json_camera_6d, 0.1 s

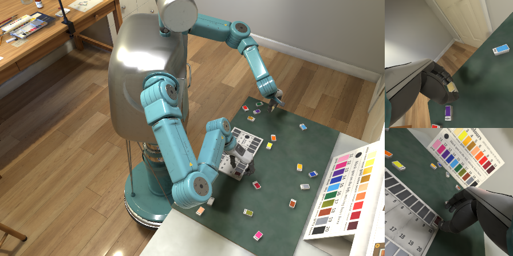R 190 157 1238, -1 66 75, 88 36 -30, 37, tips 15 21 124, 22 73 126, 4 73 125. L 377 -97 1476, -2 66 75, -61 59 -53, 29, tips 15 -24 124, 21 -68 125, 4 -69 125. Base. Camera 1102, 1 -66 -75
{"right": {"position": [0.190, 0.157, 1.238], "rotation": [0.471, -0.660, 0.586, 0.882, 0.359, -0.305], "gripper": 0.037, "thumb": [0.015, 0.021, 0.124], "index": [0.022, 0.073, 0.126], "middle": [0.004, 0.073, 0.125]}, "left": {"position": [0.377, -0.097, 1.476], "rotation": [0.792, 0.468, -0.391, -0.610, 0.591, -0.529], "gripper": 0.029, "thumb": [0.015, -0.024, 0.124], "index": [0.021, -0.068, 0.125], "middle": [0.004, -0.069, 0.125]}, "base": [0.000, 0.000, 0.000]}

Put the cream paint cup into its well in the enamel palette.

{"right": {"position": [0.216, 0.168, 1.223], "rotation": [0.265, -0.720, 0.641, 0.964, 0.210, -0.163], "gripper": 0.044, "thumb": [0.015, 0.017, 0.124], "index": [0.022, 0.076, 0.126], "middle": [0.004, 0.076, 0.126]}, "left": {"position": [0.363, -0.081, 1.456], "rotation": [0.653, 0.577, -0.490, -0.757, 0.485, -0.438], "gripper": 0.013, "thumb": [0.016, -0.036, 0.122], "index": [0.021, -0.061, 0.124], "middle": [0.004, -0.065, 0.124]}, "base": [0.000, 0.000, 0.000]}
